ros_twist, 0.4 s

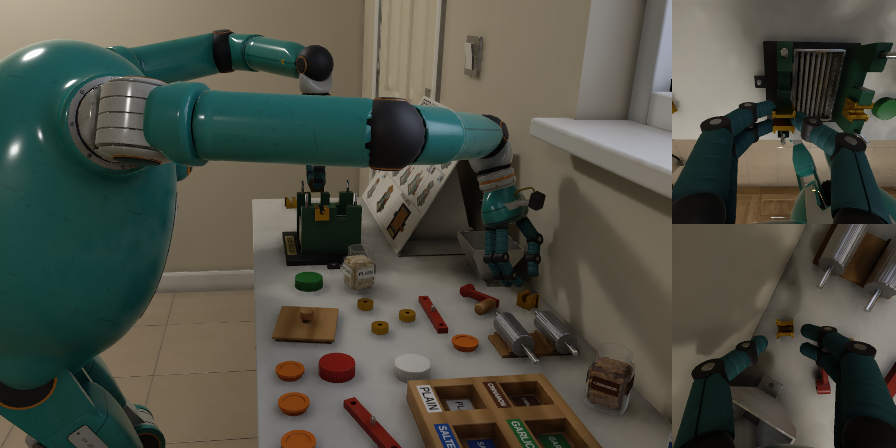R 638 -372 876, 15 -35 -92, -98 -18 -9, 36, tips 0 -27 145, 12 26 147, -12 26 146. L 462 45 950, 2 -2 -100, -38 -92 1, 16, tips 0 16 144, 12 -18 146, -12 -17 145. Base. Camera -103 -1102 1284, 45 84 -32, 89 -46 2

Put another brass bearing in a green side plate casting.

right_twist: {linear: {x: 0.000, y: 0.000, z: 0.000}, angular: {x: 0.00, y: 0.00, z: 0.00}}
right_gripper: {position: 0.036}
right_thumb: {thumb_x: 0.000, thumb_y: 0.000, thumb_z: 0.000}
right_index: {index_x: 0.000, index_y: 0.000, index_z: 0.000}
right_middle: {middle_x: 0.000, middle_y: 0.000, middle_z: 0.000}
left_twist: {linear: {x: 0.001, y: -0.001, z: -0.021}, angular: {x: 0.00, y: 0.00, z: 0.00}}
left_gripper: {position: 0.001}
left_thumb: {thumb_x: 0.000, thumb_y: 0.000, thumb_z: 0.000}
left_index: {index_x: 0.000, index_y: 0.000, index_z: 0.000}
left_middle: {middle_x: 0.000, middle_y: 0.000, middle_z: 0.000}
cmd_vel: {linear: {x: 0.000, y: 0.000}, angular: {z: 0.000}}
